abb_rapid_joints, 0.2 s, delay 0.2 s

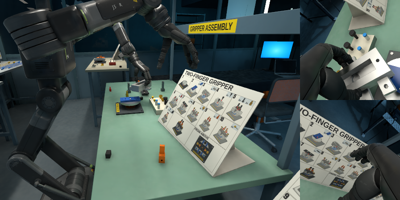R joints 99 71 -80 94 80 -74 23, 510 -419 329, 0 0 -100, 100 0 0, 96, tips 15 -12 123, 21 106 124, 4 106 125, -13 107 122, -28 104 102. L joints 118 21 -138 110 59 -24 70, 459 36 147, 0 1 -100, -76 65 1, 48, tips 14 -15 124, 24 -77 125, 6 -78 125, -10 -43 56, -22 -42 51. Torso joints 375. Base. Camera 303 -995 429, 18 92 -35, 98 -20 0
T_ROB_R: MoveAbsJ [99.3,71.3,-80.1,93.6,79.9,-74.1,22.9], vmax, fine, tool0;
T_ROB_R: g_MoveTo 96.0;
T_ROB_R: Set_thumb [15.0,-12.0,123.1];
T_ROB_R: Set_index [21.1,105.6,124.2];
T_ROB_R: Set_middle [4.0,106.2,125.3];
T_ROB_R: Set_ring [-12.5,106.7,121.6];
T_ROB_R: Set_little [-28.1,104.4,102.2];
T_ROB_L: MoveAbsJ [118.1,21.1,-137.9,109.6,59.1,-23.5,70.5], vmax, fine, tool0;
T_ROB_L: g_MoveTo 47.8;
T_ROB_L: Set_thumb [14.5,-14.6,124.5];
T_ROB_L: Set_index [23.9,-77.3,125.4];
T_ROB_L: Set_middle [6.0,-77.6,125.3];
T_ROB_L: Set_ring [-10.5,-42.6,56.0];
T_ROB_L: Set_little [-22.1,-42.3,50.8];
Set_torso [374.5];
Set_base [0.0,0.0,0.0];

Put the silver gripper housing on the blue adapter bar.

T_ROB_R: MoveAbsJ [99.3,71.4,-80.1,93.5,80.0,-74.0,22.7], vmax, fine, tool0;
T_ROB_L: MoveAbsJ [107.6,17.0,-121.9,120.7,50.4,-64.1,107.3], vmax, fine, tool0;
T_ROB_L: g_MoveTo 33.0;
T_ROB_L: Set_thumb [18.2,-49.4,115.4];
T_ROB_L: Set_index [21.7,-58.8,121.3];
T_ROB_L: Set_middle [6.1,-60.8,120.0];
T_ROB_L: Set_ring [-10.7,-42.8,55.9];
T_ROB_L: Set_little [-21.7,-42.3,50.7];
Set_base [-0.1,0.1,0.0];
